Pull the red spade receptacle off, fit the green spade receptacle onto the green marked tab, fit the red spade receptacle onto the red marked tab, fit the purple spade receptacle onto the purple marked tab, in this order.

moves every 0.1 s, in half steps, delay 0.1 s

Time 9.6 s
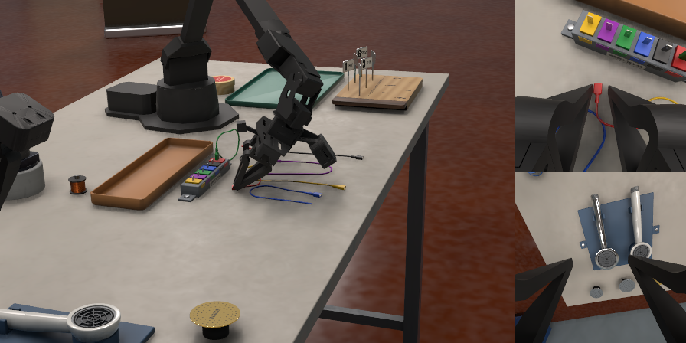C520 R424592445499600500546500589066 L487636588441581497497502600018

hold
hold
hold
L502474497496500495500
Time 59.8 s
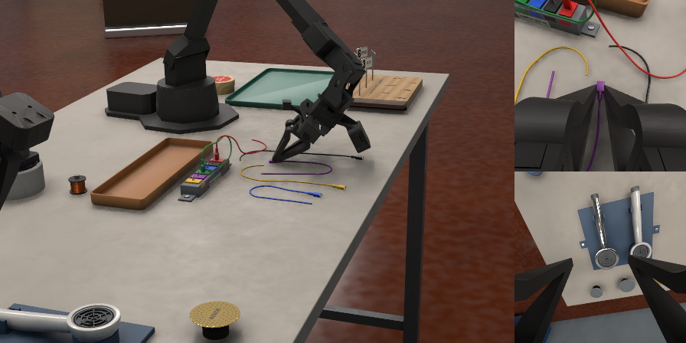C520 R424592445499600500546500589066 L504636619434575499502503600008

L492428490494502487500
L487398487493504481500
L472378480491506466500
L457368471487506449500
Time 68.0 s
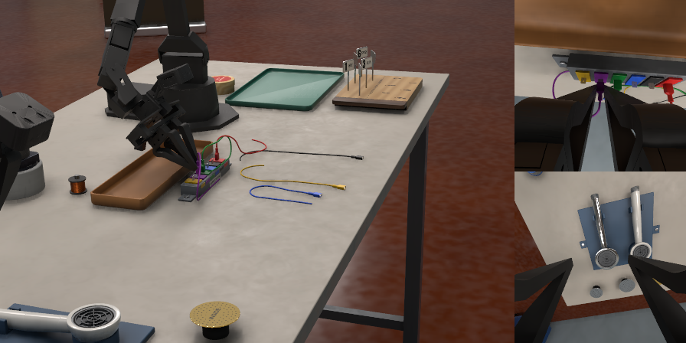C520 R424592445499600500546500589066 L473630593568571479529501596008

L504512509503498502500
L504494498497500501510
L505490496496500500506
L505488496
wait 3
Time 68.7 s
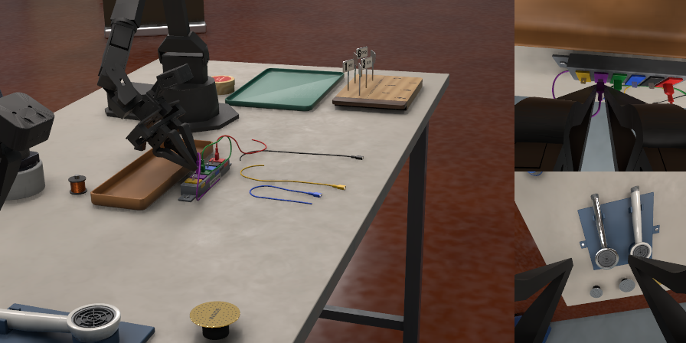C520 R424592445499600500546500589066 L473630593568570479529501596013

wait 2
L503480492496500502500
L504472490497500505500
L505466489499500509500
L503460483497500512500
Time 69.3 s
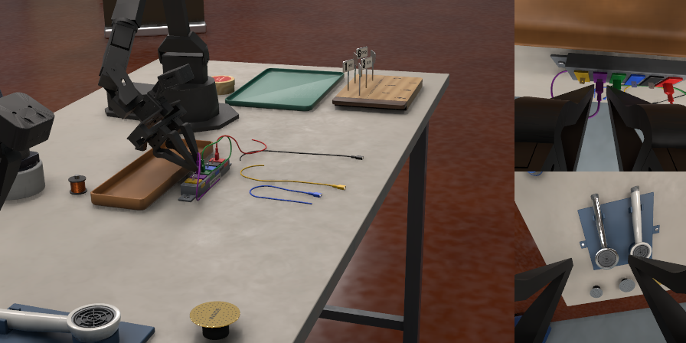C520 R424592445499600500546500589066 L474630594567571480529500596014

L503462483
L502466485493498507500
hold
L500472486492500505500
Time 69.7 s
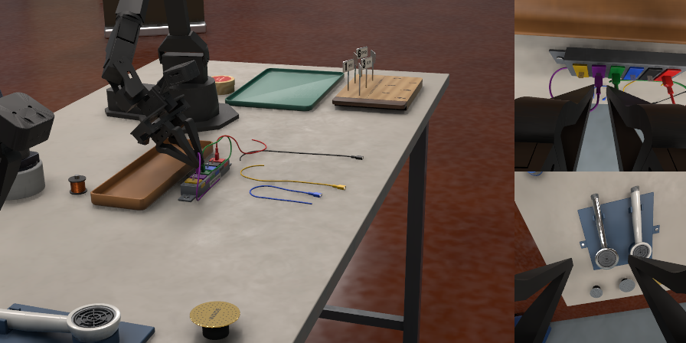C520 R424592445499600500546500589066 L474629593564574482529498596014

hold
hold
L500470486
L498468485
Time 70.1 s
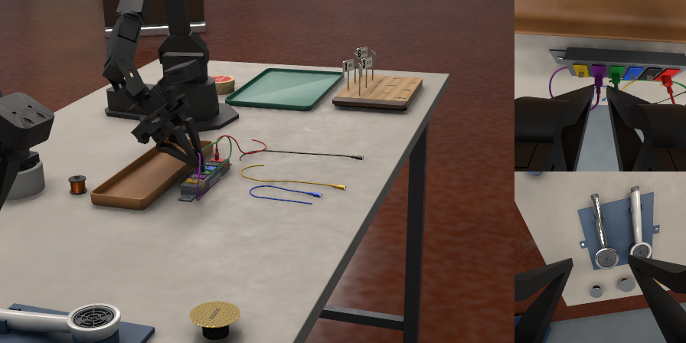C520 R424592445499600500546500589066 L474629593563575482529498596014

L499468483
L499468483490500501500
hold
hold
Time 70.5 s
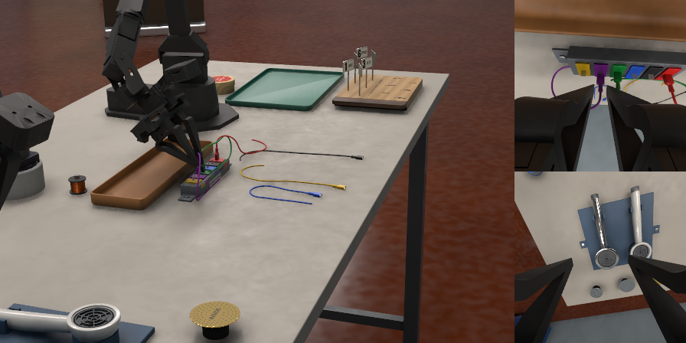C520 R424592445499600500546500589066 L474628593563576482529499596014

hold
L501470487490500501486
hold
hold
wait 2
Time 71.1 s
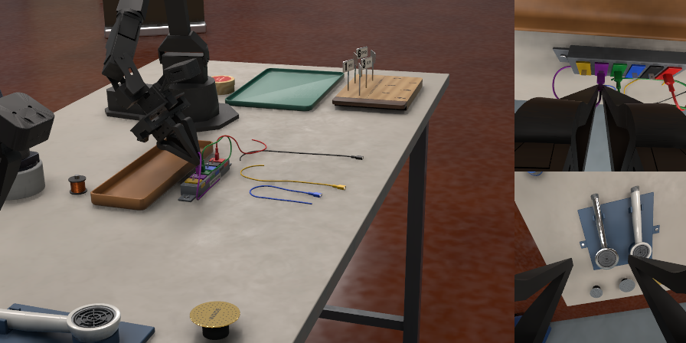C520 R424592445499600500546500589066 L474628593563576482529499596004

hold
L500498500499500502500
L499522513506500501500
L501540524511498502500
L502554534515496502500
L499554532
L494552529516498505500
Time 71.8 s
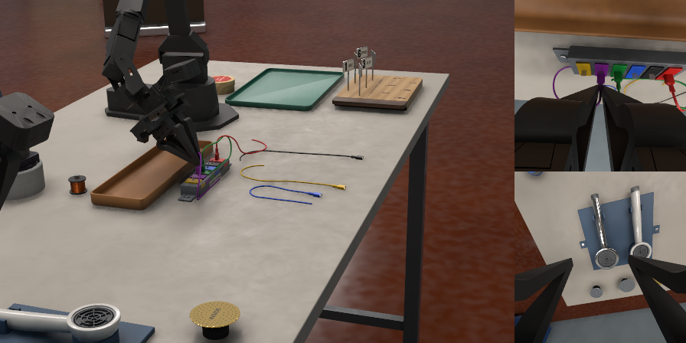C520 R424592445499600500546500589066 L474628593563575481529499596004

L499552532517496503500
L502546534
L500542531514496504500
L499538525512498503500
L497538524
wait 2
L500524514508498503500
L503510507503500499500
L503488495497500501500
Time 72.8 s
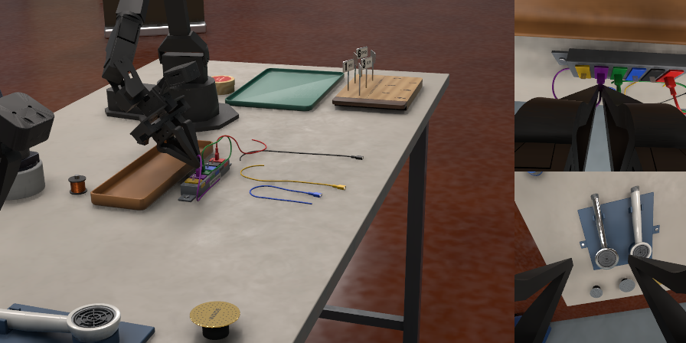C520 R424592445499600500546500589066 L474629593563575481530499596004

L502468485490500501500
L503464483
hold
L505474489492498502500
L506482494493498500500
L506484494
hold
L506484494496500500500
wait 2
L506484494496500500514
hold
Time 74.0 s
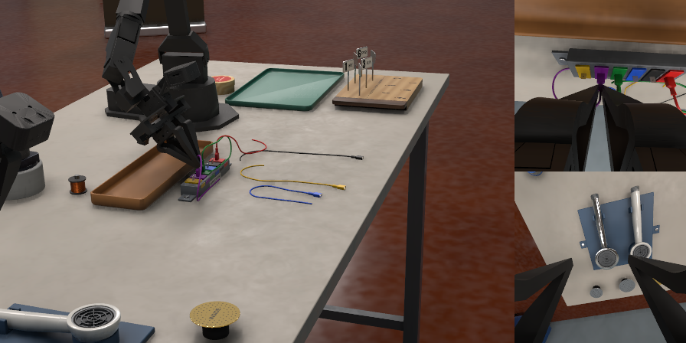C520 R424592445499600500546500589066 L474629593563575481529499596004

hold
hold
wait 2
L498474492495500504500
L492462490494500510500
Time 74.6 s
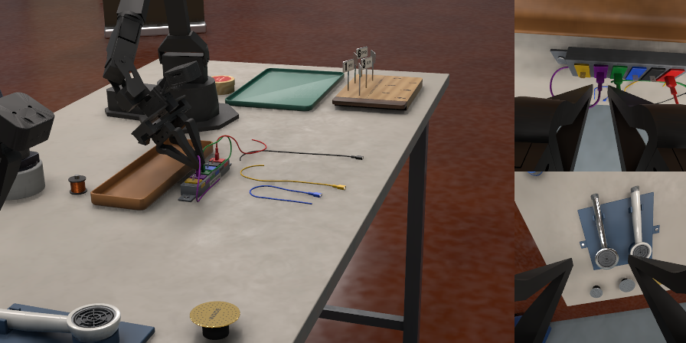C520 R424592445499600500546500589066 L475629593563575482529499596018

L481448493496500518500
L469430493496500526500
L463414496497500531500
L462400497501500533500
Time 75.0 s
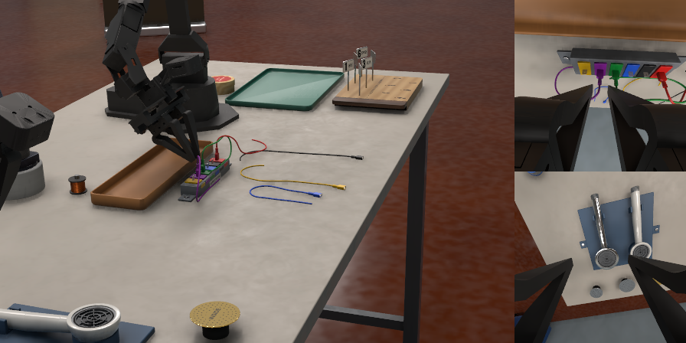C520 R424592445499600500546500589066 L471625593556581483531498595018

L468382499499500532500
L472366499500500531500
L477358500498500527500
L480362502497500524500
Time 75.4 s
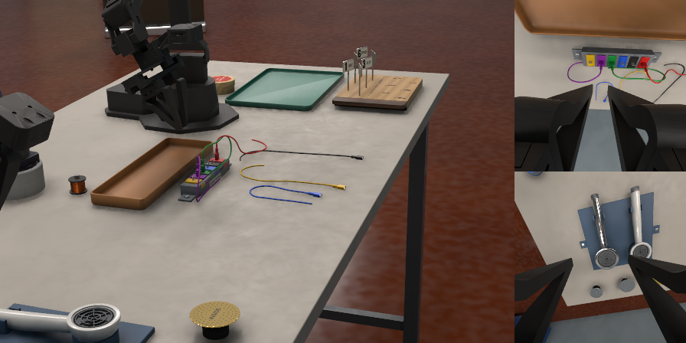C520 R424592445499600500546500589066 L466610594541590487532499595018

L485384502496500518500
L488408500494500513500
L494436499
hold
